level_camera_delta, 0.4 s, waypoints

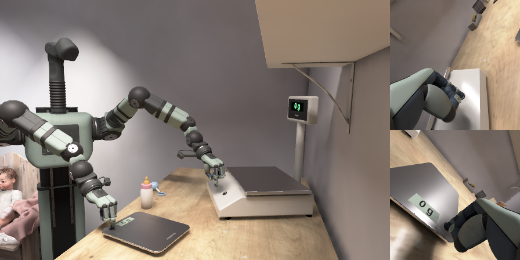R -246 386 764, 20 96 -17, 76 -27 -60, 0, tips 18 37 67, 15 39 104, 5 37 62, -9 34 56. L 81 319 962, 17 97 -18, -63 25 73, 0, tips 18 -37 68, 14 -40 105, 6 -36 62, -8 -34 55. Camera 415, 0 12 99, 100 -1 0

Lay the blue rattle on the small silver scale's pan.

R490480505500500501500t500500500i500501501m500500500r500500500 L420500550509528503500t500500500i500500500m500500501r500500500
